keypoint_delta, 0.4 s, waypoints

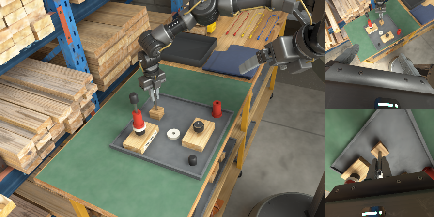R -113 860 1066, 0 100 0, 83 0 56, 12. L 203 422 610, -42 73 54, 90 24 37, 110. Camera 982, -6 66 75, 100 9 0

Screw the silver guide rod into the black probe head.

R503424496514501506489500498 L501500500499500500499500500
